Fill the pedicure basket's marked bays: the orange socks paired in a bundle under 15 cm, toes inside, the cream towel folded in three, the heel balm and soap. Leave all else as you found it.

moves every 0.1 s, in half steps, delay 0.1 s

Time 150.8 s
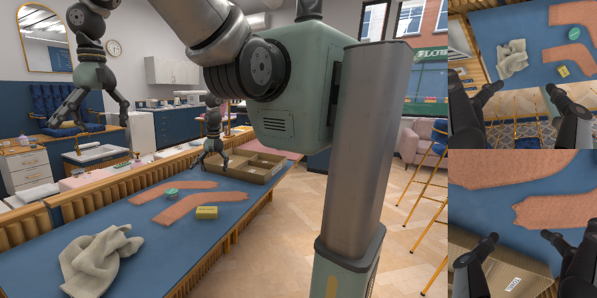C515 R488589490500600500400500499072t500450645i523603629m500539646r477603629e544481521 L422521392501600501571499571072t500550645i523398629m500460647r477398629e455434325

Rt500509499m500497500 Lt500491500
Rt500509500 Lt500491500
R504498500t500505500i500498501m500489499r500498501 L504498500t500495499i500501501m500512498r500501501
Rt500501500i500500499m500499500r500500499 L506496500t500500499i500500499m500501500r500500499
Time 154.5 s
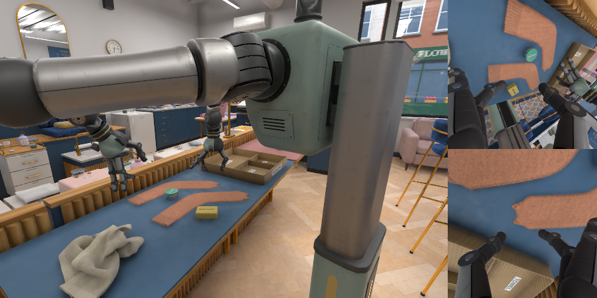C515 R488589490500600500400500499056t500462645i523603629m500536646r477603629e545480522 L426563432543582537530448580056t500538645i523403634m500464647r477403634e424500341

L516502558486514512500e478464592
L510498550485514517500i500496497r500496497e484458587
L502492542484512520500e490458584
L496490536485510521500e496450580
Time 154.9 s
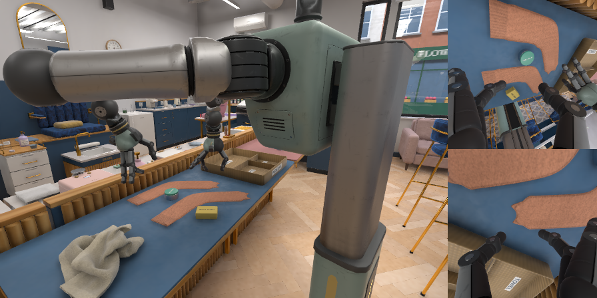C515 R488589490500600500400500499056t500462645i523603629m500536646r477603629e544481522 L428564444537590523544461581056t500538645i523402633m500464647r477402633e421491359

L490486528485508521500i500496496r500496496e498448568
L483482522486508523500e505446563
L480480519486506523500i500496497r500496497e508448560
L478480514488504522500e511454552
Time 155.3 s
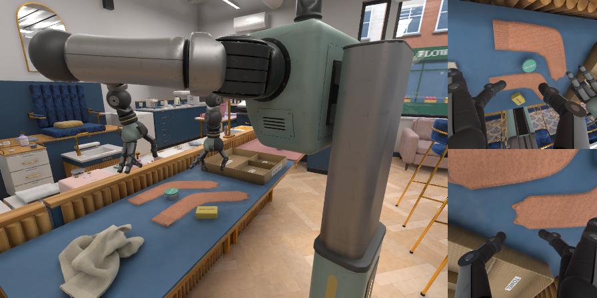C515 R488589490500600500400500499056t500462645i523603629m500536646r477603629e544481522 L424562450523597511554478581056t500538645i523401632m500464647r477401632e422480372

L477476512490504522500e512454545
L477476507491502521500i500499499r500499499e513462542
L479476507492500518500e513466536
L482480503493500514500e512470530
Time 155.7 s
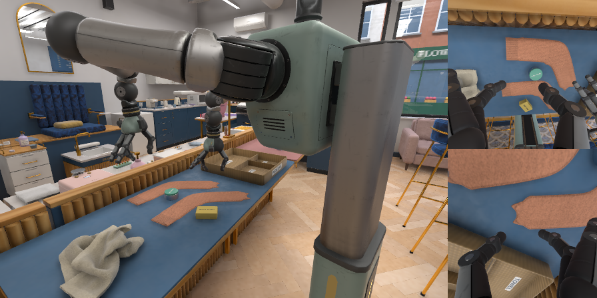C515 R488589490500600500400500499056t500462645i523603629m500536646r477603629e544480522 L419558452510599504557491582056t500538645i523397629m500464647r477397629e423473378

L486482502496500510500e510478524
L490488502497500508500e508486518
L494492500498500505500e506490515
hold
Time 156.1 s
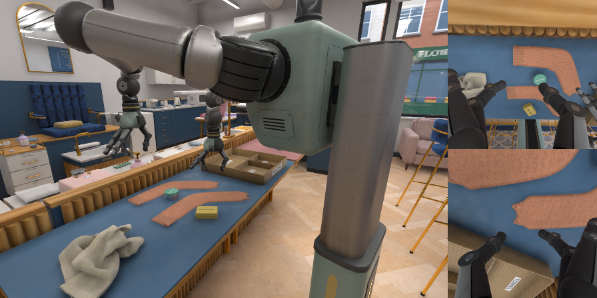C515 R488589490500600500400500499056t500462645i523603629m500536646r477603629e544480522 L415554453501600500557499582056t500538645i523398629m500464647r477398629e426467383

hold
R501506497 L502518499501500502500e501502508
R500514496 L499542498e500508511
R500520494 L498564496e497522514
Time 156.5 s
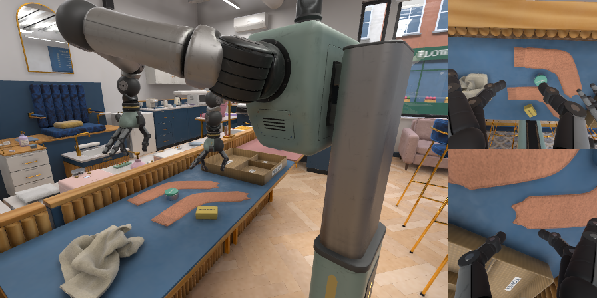C515 R488590490500600500400500499056t500462645i523603629m500536646r477603629e544482521 L414557453500600500557500582056t500538645i523398629m500464647r477398629e426467383

R500524494 L497578497
R499528492 L497584497
R499528492499502503500 L497584497
R499526492 L498584494501502502500
